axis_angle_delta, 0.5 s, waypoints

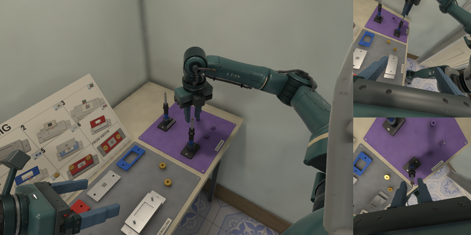R 450 -366 179, -1 0 -100, -53 -85 1, 26. L 445 31 283, -27 -79 -55, -94 11 31, 110. Base. Camera 196 122 693, 40 -61 -69, -84 -54 0

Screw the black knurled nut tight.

right position: -0.1 -0.1 -5.6
left position: 0.0 0.0 0.0
